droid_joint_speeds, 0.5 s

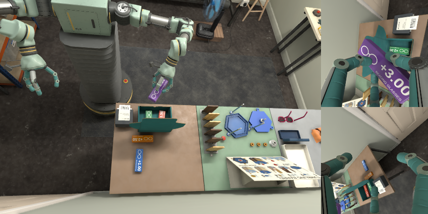R joints 123 40 -99 120 -128 83 48, 545 -117 490, 68 18 -71, -68 -18 -71, 100, tips 0 -58 146, 50 29 147, -50 29 146. L joints 77 84 -54 108 -105 86 -150, 486 422 421, 56 -32 -76, -76 -56 -32, 38, tips 0 33 146, 12 -7 140, -29 -17 147. Torso joints 424. Base. Camera 952 294 1304, -37 14 -92, 3 99 14

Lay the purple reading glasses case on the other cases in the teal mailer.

[0.00, 0.00, 0.00, 0.00, 0.00, 0.00, 0.00, 0.30, 0.000, 0.000, 0.000, 0.000, 0.000, 0.000, 0.000, 0.000, 0.000, -0.31, 0.07, -0.14, 0.05, -0.01, -0.54, 0.27, 0.84, 0.000, 0.000, 0.000, 0.000, 0.000, 0.000, 0.000, 0.000, 0.000, 0.000, 0.000, 0.000, 0.000]
